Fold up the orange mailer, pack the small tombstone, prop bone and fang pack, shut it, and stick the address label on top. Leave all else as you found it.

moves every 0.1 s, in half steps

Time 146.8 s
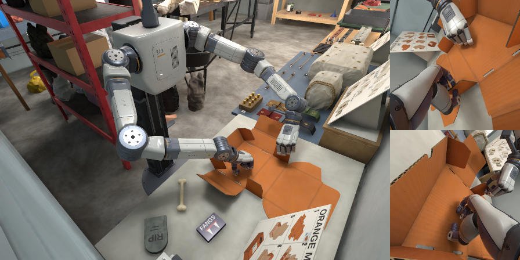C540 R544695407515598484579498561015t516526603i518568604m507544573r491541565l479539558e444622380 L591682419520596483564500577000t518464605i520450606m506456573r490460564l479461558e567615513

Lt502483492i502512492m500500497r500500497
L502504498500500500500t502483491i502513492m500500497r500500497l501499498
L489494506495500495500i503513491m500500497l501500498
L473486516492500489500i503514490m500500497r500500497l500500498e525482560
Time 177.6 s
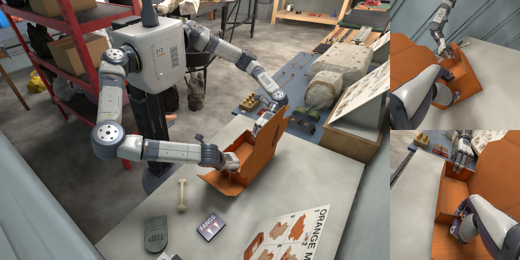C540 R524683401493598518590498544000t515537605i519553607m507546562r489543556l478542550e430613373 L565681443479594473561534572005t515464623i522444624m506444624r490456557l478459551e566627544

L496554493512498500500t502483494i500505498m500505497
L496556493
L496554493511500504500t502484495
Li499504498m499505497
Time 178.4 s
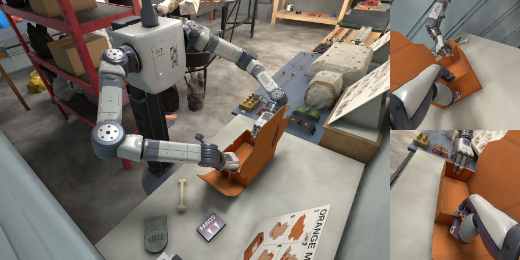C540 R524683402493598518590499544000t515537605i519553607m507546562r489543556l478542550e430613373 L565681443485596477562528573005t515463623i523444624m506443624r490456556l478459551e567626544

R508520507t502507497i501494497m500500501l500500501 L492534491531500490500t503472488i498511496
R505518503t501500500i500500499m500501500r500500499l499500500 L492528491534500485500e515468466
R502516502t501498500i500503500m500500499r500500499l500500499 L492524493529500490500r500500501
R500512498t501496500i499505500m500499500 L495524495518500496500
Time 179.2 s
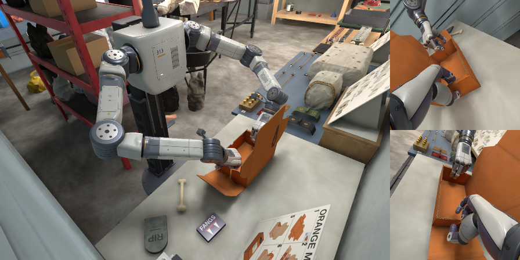C540 R525675401492598518590499544018t516523607i517569608m507543571r490542561l478539555e430610372 L565681442495600494564508577004t515463623i523445624m507444623r490457555l478459551e570619539

R502424481492496489500i500502500r500498504
R497440486484492483500m500501502r500498503l500500502
R492454489481490475500r500500502l501499502 L498524500504500501500
R490458490478490474500r500500502l500500502
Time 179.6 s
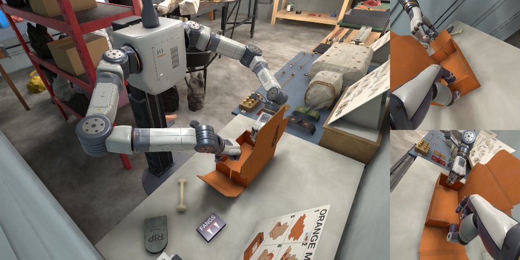C540 R524663398504600507586493550018t516523606i517570608m507544574r490540565l479539558e424604370 L565681442495600494564508577004t515463623i523445624m507444623r490457555l478459551e570619539

R490458490478490474500l500500502
R490458492478490474500
R492468493483492479500
R497484495
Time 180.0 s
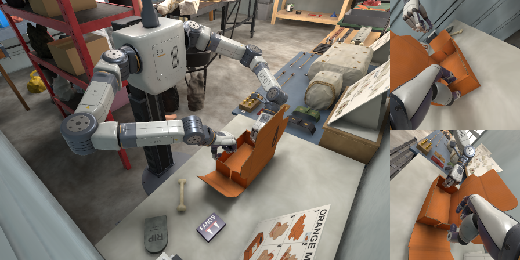C540 R522655396521598495582486556018t516523606i517570608m507544574r490540566l478539559e415601370 L565681442495600494564508577004t515463623i523445624m507444623r490457555l478459551e570619539

R501498496498498498500
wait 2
R504504499
hold
Rt501500501i500502502m499500501
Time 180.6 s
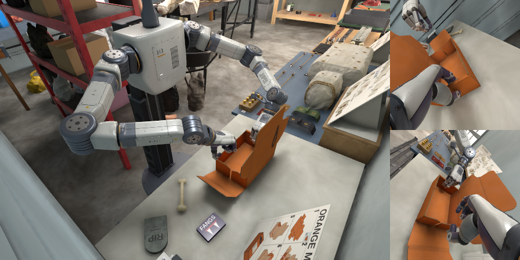C540 R522655396520598494581486557018t516523606i517570608m507544574r490540566l478539559e415601370 L565681442495600494564507577004t515463623i523445624m507444623r490457555l478459551e570619539

Rt501495509i500509510m499501512
Rt502482517i501522517m498509532
Rt500472516i503529513m499538547
Rt500472507i506524504m501559536
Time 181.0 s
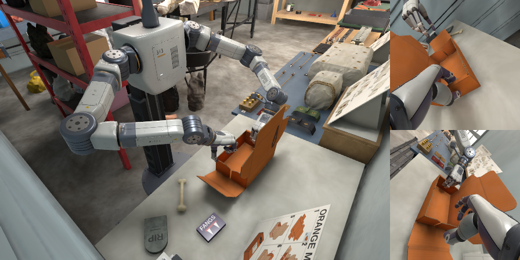C540 R522655396520598494581486557067t518500625i519598625m504566618r490540566l478539559e415601370 L565681442495600494564507577004t515463623i523445624m507444623r490457555l478459551e570619539

Rt498482500i506512500m502544518
Rt497492498m502525501
Rt498497499m500511499
Rm500507499
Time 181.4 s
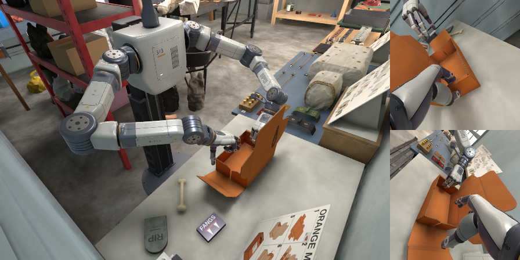C540 R522655396520598494581486557096t515488623i524605624m506605625r490540566l478539559e415601370 L565681442495600494564507577004t515463623i523445624m507444623r490457555l478459551e570619539

hold
hold
hold
R468494466513504493500t500502501i500498501m500497500
R436486436525508484500t500505501i500495501m500495500
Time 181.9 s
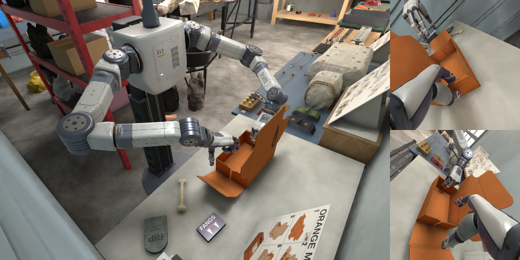C540 R519654393523597499582481554096t515489623i524605625m506604625r490540566l478539559e412601370 L565681442495600494564508577004t515463623i523445624m507444623r490457555l478459551e570619539

R413482414531510481500t500509502m500498500
R413486416531510481500t500506501i500497500m500495500e401494525
R418498419529512482500i500501499
R423514424523514483500t500503500i500503498m500494500
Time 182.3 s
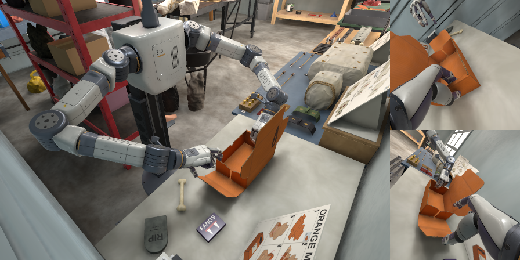C540 R502651378536592516582460542086t515496625i523595627m506599625r490540566l478539559e391601375 L565681442495600494564508577004t515463623i523444624m507444623r490457555l478459551e570619539

R428536429515516485500m500496500
R435554434509518486500t500504500i501498498m500494500
R453576451508516488500t500501500i501504499m500499500
R473592469506510489500t500507501i500503499m500496500r500500499l501500499e495552515
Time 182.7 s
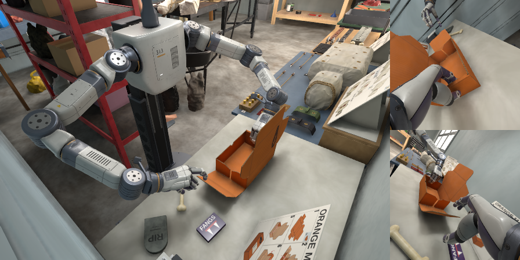C540 R490662366547587518581450530081t515500625i524597626m506594625r490540566l478539559e382602379 L565681442495600494564507577004t515463623i523444624m507444623r490457555l478459551e570619539

R493608487504504491500t500504500i500497499m500496501r500500501l501500500e510582518
R507610503502502491500i500491499m500495500e519598523
R530572524503498493500i500492499m500495500r500500501e521582522
R548526543503496493500t500502500i500498500m500495500e520562518
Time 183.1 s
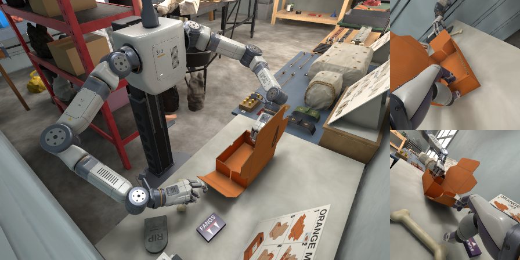C540 R493679368552583520578444529070t515504625i524589626m506588625r490540567l479539559e385619383 L565681442495600494564507577004t515463623i523445624m507444623r490457555l478459551e570619539

R562492552501488496500t500503500i500496500e527546511
R564482554502480498500m500497500
R565472548500474500500t500503500m500499500
R565468546500472500500t499500500i500501500
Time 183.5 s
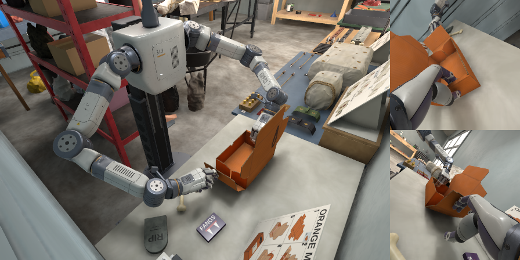C540 R505675379551582527572443539063t515507625i524585626m506585625r490540567l479539559e392626383 L565681442495600494564507577004t515463623i523445624m507444623r490457555l478459551e570619539

R565464548497470505500t500505500i500498500m500497500r500500499
R566462550496470509500t500512500i500495500m500494499r500500497l500500498
R566468550492472512500t501519498i500491499m500491498
R566480554492474512500t500498500i500503500m500503500r500500501l500500501e576494482
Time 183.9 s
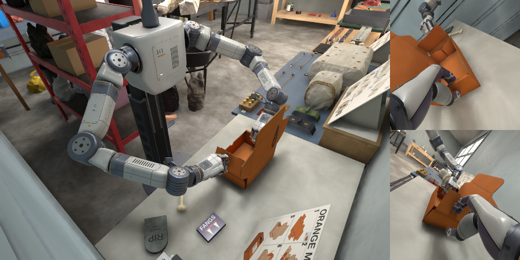C540 R517668390540586533566448555041t516521624i523577625m506577624r490540564l479539558e406627380 L565681442495600494564507577004t515463623i523445624m507444623r490457555l478459551e570619539

R557496549492484510500i501508500e563496489
R547508541493494508500i501510500e544498495
R533514530495500505500i501507500
R525518521495500507500i500504500m500499500
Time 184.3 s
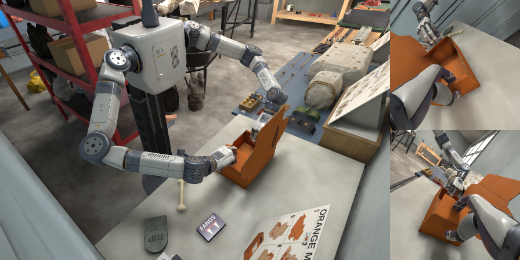C540 R525669398534589531565454560060t515510625i524586625m506584625r490540566l479539560e416626378 L565681442495600494564507577004t515463623i523444624m507444623r490457555l478459551e570619539

R522518518492500510500m500499500
R522520516488500513500i500502500m500501500
R519522514487500515500t500505499i500498500m500500501r500500499l500500499
R515522513487500515500t500511499i499494500m500497500r500500497l500500497
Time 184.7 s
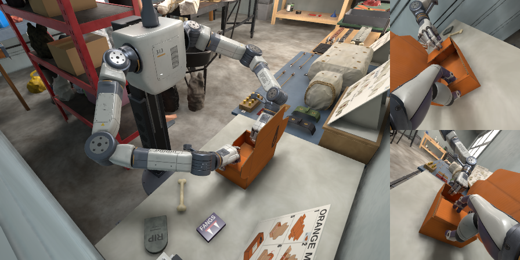C540 R528672401526594524569465564057t515512624i524587625m506582625r490540566l479539559e421625378 L565681442495600494564507577004t515463623i523444624m507444623r490457555l478459551e570619539

R512524508485500515500t501516498i499490500m500493499l501500497
R507524505485500517500t501513498i499491500m500493499r500500497l501501497
R507526503487500517500t501510499i500495500r500500497l501501497
R507526503489500515500t500504500i501500500m500497500r500500497
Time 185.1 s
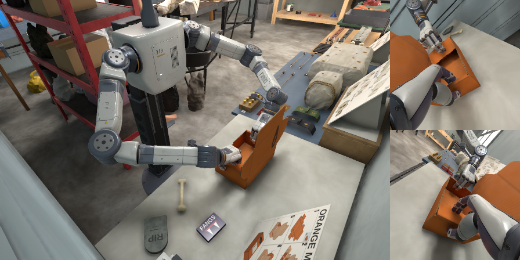C540 R528676401516598514572479566043t515519624i523577625m506577624r490540562l479540555e425622377 L565681442495600494564507577004t515463623i523445624m507444623r490457555l478459551e570619539

R506526501490500512500r500500497l500500498
R504522497492500510500t501505500i500501500r500501498l500501498
R499518496t501509499i500497499m500497500l500501499
R499512494t501509499m500496500r500502499
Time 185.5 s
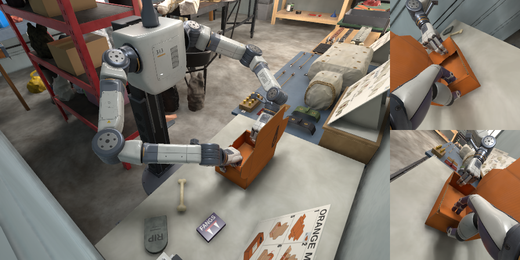C540 R528679401511599509573486567042t515520624i524578625m506576624r490541559l479541553e428621376 L565681442495600494564507577004t515463623i523445624m507444623r490457555l478459551e570619539

R499510494502500500500t501508499i500496500m500495500l500500501
R499508494505500497500t501508499i500496500m500494499
R496506493509500492500t501509499i500496500m500493499
R496506491512500489500t501510499i500496500m500493499
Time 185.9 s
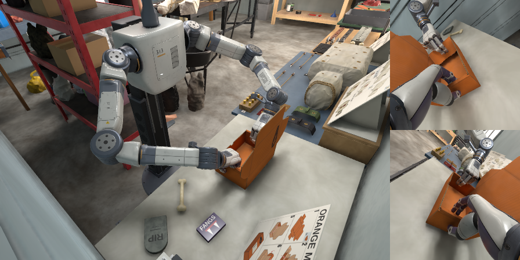C540 R527679400514598513572481567032t515526623i524572625m506573624r490542559l479541554e426623377 L565681442495600494564507577004t515463623i523445624m507444623r490457555l478459551e570619539

R496504491512500487500t501511498i499495500m500492499l500500499e478512504
R496504493514500487500t501511497i499495499m500492498r499500499e478512504
R496502493517496482500t501512497i499494499m500491498
R499500494519494482500t501512497i500495499m500492498l500501499
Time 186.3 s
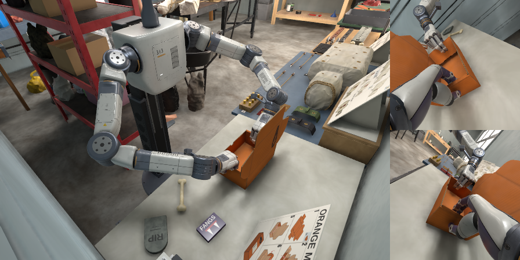C540 R526679399524594523568467565021t515531622i523567624m506567624r490542558l478541553e422625378 L565681442495600494564507577004t515463623i523445624m507444623r490457555l478459551e570619539

R501500496512496487500t501513497i500495499m500492498r500501499
R504500497505498495500t501513497i500495499m499493498r500501498l500501499
Rt501511497i500497499l500500499
Rt501508498i500498500m500495498
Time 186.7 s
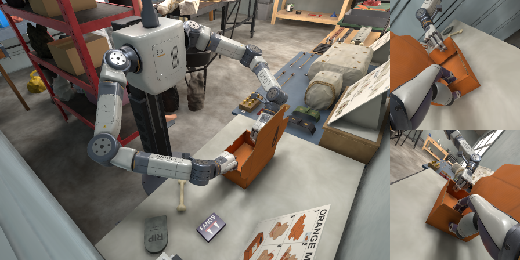C540 R526679399527593526566462565018t515532623i523565624m506566624r490543557l478542552e421628379 L565681442495600494564507577004t515463623i523445624m507444623r490457555l478459551e570619539

Rt500505499i500500501m500497499
R506510499500500500500t500501500i500502501m500499500
R506526499498500502500t500499500i500503500r500500501
R506540499495500505500t499498500m500499500r500499502l501499502
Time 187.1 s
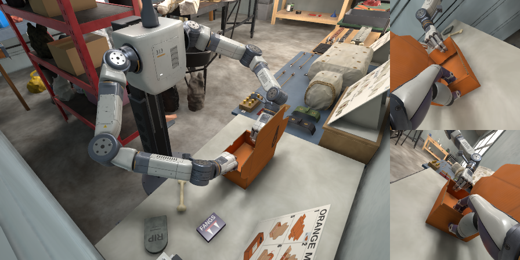C540 R526680399527593526566463566022t515530623i523567625m506566625r490543556l478541552e422628379 L565681442496600494564507577004t515463623i523444624m507444623r490457555l478459551e570619539

R504552501492500510500t500499500i500502500m500501500r500499504l501499503
R504558501495500513500i500500501m500501500r500500502l500500501
R505558503499500513500t500501500i500499500m500500499r500500501l500501499
R505556503t500499500i500502500m500502500r500500501
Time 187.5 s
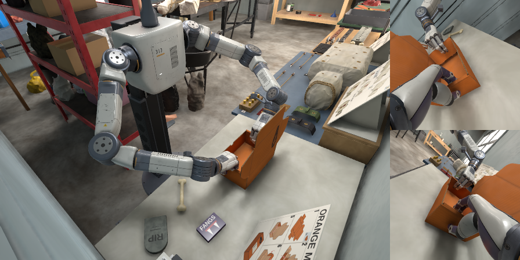C540 R527681399527594519566467567026t515526624i523568625m506567624r490543554l478541552e422628379 L565681442496600494563507577004t515463623i523444624m507443624r490457555l478459551e570619538

R505556503503498514500t500498500i500502500m500503500
R505554503t500501500i500501500
R503550504t501500500i500502500m500503500
R503546504t500498500i500504500m500504501r500499505l500500502
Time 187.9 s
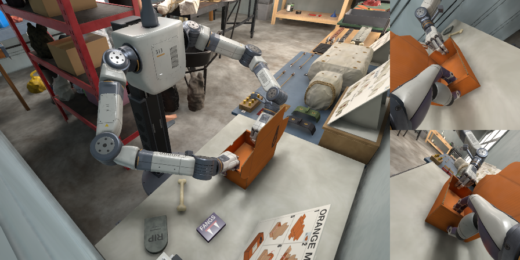C540 R528682400525595518567469568033t515522624i523570625m506570624r490543553l478542552e424628379 L565681442496600494563507577004t515463623i523444624m507443623r490457555l478459551e570619538

Rt500497500m500504501r500498511l501498505
R500538502t500498500i500502500m500502500r500498512l501499504
R498522500r500498513
R498516498i500496500m500495500r500499512l501499504
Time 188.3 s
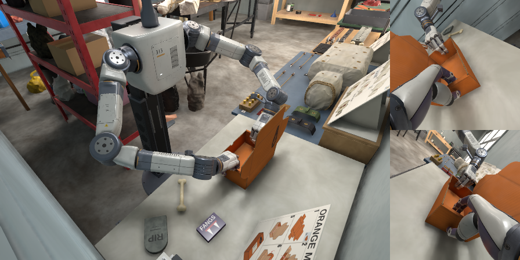C540 R527681400524595519567470568039t515520624i523573625m506573625r490540560l478540556e423628379 L564681442495600494563507577004t515463623i523445624m507444623r490457555l478459551e570619538

R500516500m500496500r500500508
R502518500i500496500m500496500
R502518500i500496500m500495500
R502518498i500496500
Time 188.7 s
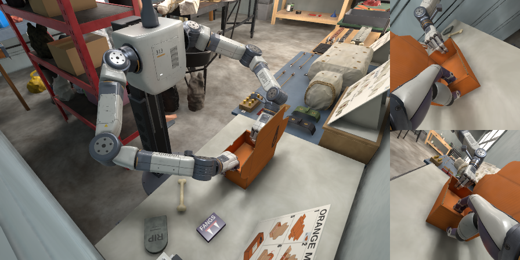C540 R527681399523595520567469567033t515519624i523568625m506567625r490539562l479539559e423627379 L565681442496600494564507577004t515463623i523444624m507444623r490457555l478459551e570619539

R499518496i500496500m500496500
Ri500496500m500495500e506496499
R499518496i500496500
R499518494i500496500m500495500
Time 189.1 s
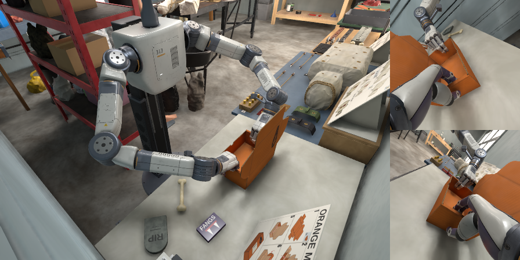C540 R526681399523595520567469567028t515520624i523563625m506562625r490540564l479539560e423626378 L565681442496600494564507577004t515463623i523444624m507444623r490457555l478459551e570619539

Ri500496500m500495500
R499516494503500504500i500496500m501500500
R498510492506500501500i500496500m500501499
R496504493509500496500t500505500i500499500m500497499
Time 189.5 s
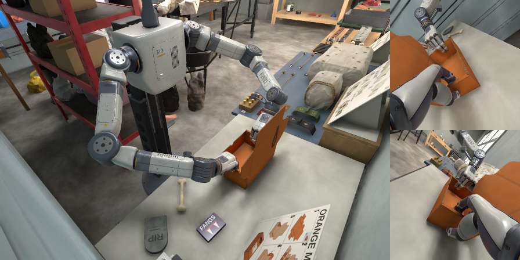C540 R526681399524594522567467567026t515520624i524559626m507561625r490540565l479539560e422627378 L564681442495600494564508577004t515463623i523444624m507444623r490457555l478459551e570619539

R498500492511500494500t501514498i499495498m499492498r500500499l500500498
R499498494t502524494i498490496m499487495r500500497l501500497
R501498494504500499500t503528490i498487494m499485492
R501500496502500500500t502520492m499488493r500500497l501501497
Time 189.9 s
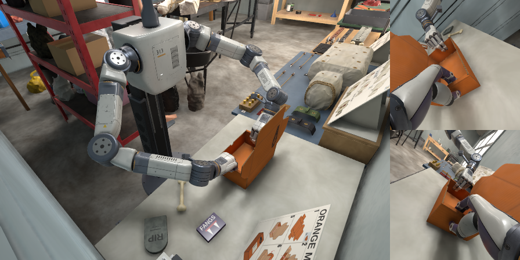C540 R525680398527593526566463566005t516535622i523554623m506555624r490540563l479539557e421628379 L565681442495600494564507577004t515463623i523444624m507444623r490457555l478459551e570619539

Rt502520493i498488496m499486494r500500497
Rt502520492l500500498
Rt502521492i498487496m500485494r500500497l500500498
Rt503523491i498486494m500484492l500500498
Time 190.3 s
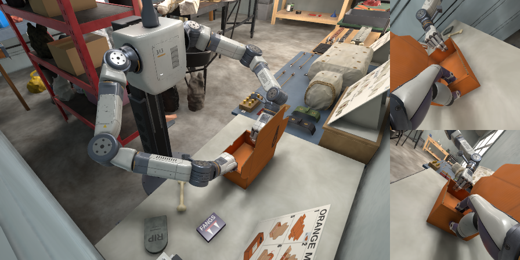C540 R525680398527593526566462566004t516534622i523553625m508554625r490540559l479540554e421628379 L564681442495600494564507577004t515463623i523444624m507444623r490457555l478459551e570619539

Rt502521492i498488495m498486493r500501497l500501498
R502514498500500502500t501518494i498490496m498488494l500501498
R502526498499502504500t502516494i498491496m502489494
R502532498495502507500t502515495i499492497m502489495r499501499l500501499
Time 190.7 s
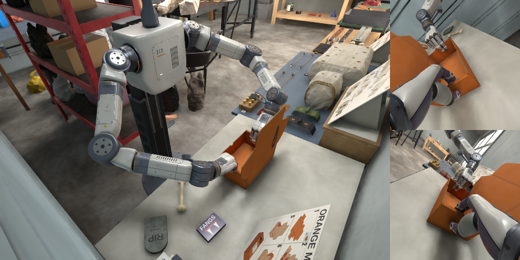C540 R525680398526593526566463565004t516534622i523553625m506554625r490541557l478541552e422628379 L564681442495600494564507577004t515463623i523444624m507443623r490457555l478459551e570619539

R502538500493500508500t501513496m499490495l500501499
R502544500494500509500t501512496i499492497r500501499
R502548500494500511500t501511497i498492497m500490495r500501499
Ri498493497
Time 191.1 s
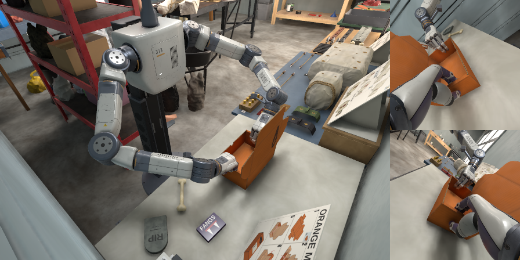C540 R526681398524595521567469567004t516535622i524554625m506554625r490543556l478542551e422627379 L564681442496600494563507577004t515463623i523444624m507443624r490457555l478459551e570619538

Rt500510497
R500548498
R500548498502500508500
Rt500510498m498491496
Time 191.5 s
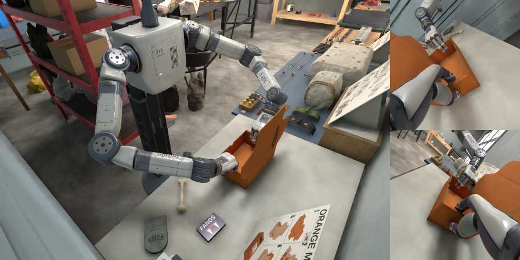C540 R526681398524595520567469567004t516535622i524554625m507554625r490543556l478542551e423627379 L564681442495600494563507577004t515463623i523444624m507443624r490457555l478459551e570619538

hold
R500540500502500510500t500505499i499496499m500495498 L502520502503500504500t502486495i499505498m499505498
R500530500497500513500t500500499i500500501m501500500 L502514500501500506500t499500500i500501500m500501500
R500520500493500518500t500498500i500502500m501502500 L502508500499500506500t500502500i500498500m500498500
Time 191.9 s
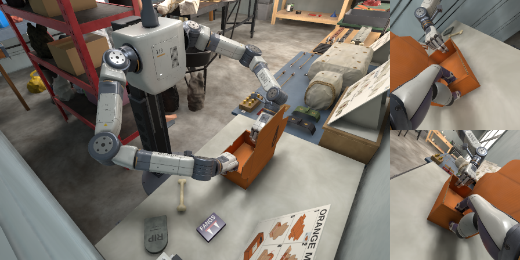C540 R526681398521596517568473568007t516534622i524555626m507556626r490543555l478542551e423626378 L564681442494600494563509577006t515464624i523443625m507443624r490457555l478459551e570619539

R500508500493500518500t500496500i500505500m500504500 L502502500497500507500t500504500i500496500m501496500
R500498500493500518500t500492501i501514500m500512499r500499502l500499501e516474488 L502496498497498505500t500508500i500491500m500491500r500501502l500500501
R500488500493500514500t500492502i500512500m500513499r500498507l501497503 L502492498497498505500t501509500i500491500m500492501r500504504l501502503
R500466502489500515500t499497502i500507500m499508500l500499504 L501472496500498500500t500506500r500501505l501502505
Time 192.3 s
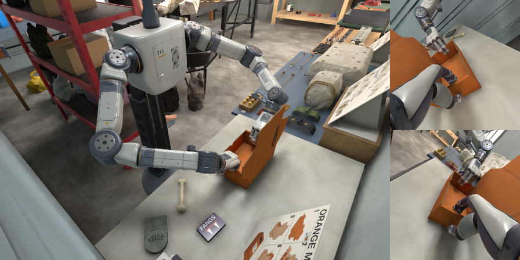C540 R526680398512599512570483569027t516526623i524567625m507568625r490541560l478540553e425622376 L564680442490599492562512577023t515473624i523434625m507434624r490460558l478460553e570620540

R501436504485500517500m499501500r500499507l500499503 L499442496509500492500t500502501i501498501r500501504l501501503
R495416497485502517500t499489500i500511500m500510500l500501504 L500414498512500487500t500511501i501488501m499488501r500499505l500500502
R482416483492506510500t500477500i500523500m500521500r500500502l501499504 L501402506511502485500t500523501i500477501m499479501l500500502e522434496
R459438462497512505500t500467500i500532500m500527501r500500502l501499504 L506408519503502483500t500525500i500475500m500477501
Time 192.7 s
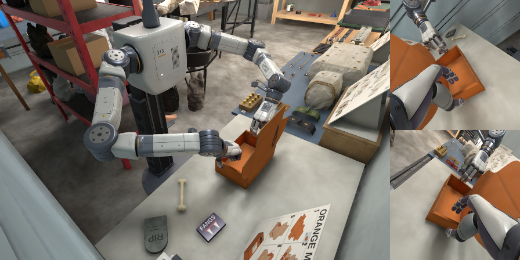C540 R523664396504600503573495568059t515510625i524585626m507584626r490540565l478539558e426612373 L565663442499600498563502577057t515489625i524416626m506418626r490459564l478461557e573611540

R437468442500518502500t500474499i499522500m500525500e429468490 L510424539489504478500m500483499r500500502l500500502
R422492430500524502500e413474496 L513440554478508472500m500491499
R418502429500524502500i500504499e411478502 L517448562473508471500r500501501l501500502
R416504430498524502500e414482508 L519450563473508471500r500501501
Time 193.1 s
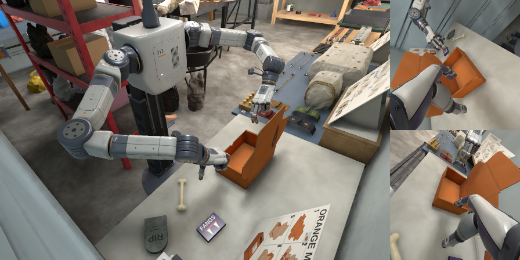C540 R508662382503600503583496556096t515490624i524603625m507603626r490540566l479539560e410607371 L568651452518597484567500575080t515501625i524406626m506405625r490459566l479461559e574603555

R417506427498522502500e419478511 L519452563474508473500
R416506430498520502500e423478514 L514462548479508478500
R416506430500520502500e431474514 L507480525489504488500
R416506430500520502500
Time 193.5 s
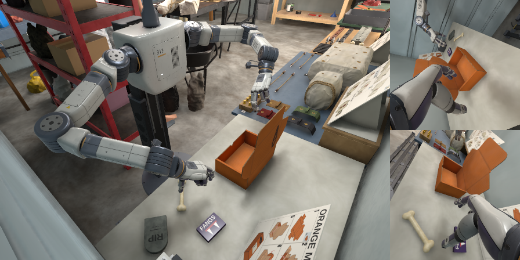C540 R491662368502600502590497543096t515490623i524604625m507604626r490540566l479539560e394602374 L571644460529591471570500572080t515501625i524406626m506405625r490460566l479461559e570600570

R417508427498520502500
R415506428498520502500
R416504430498520502500
R414504432500520502500
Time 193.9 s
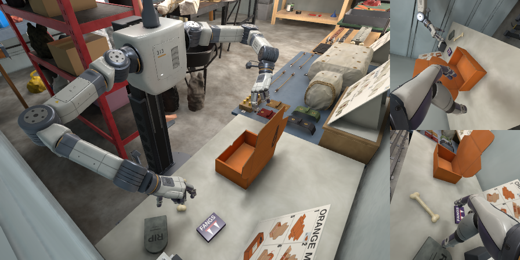C540 R475663353501600501595499530096t515490623i524604625m507604626r490540566l479539560e383597378 L571644460529591472570500572080t515501625i524406626m506405625r490460566l479461559e570600570

R416504430500522502500
R418516431498520502500
R428532439498518502500
R444558455498514502500
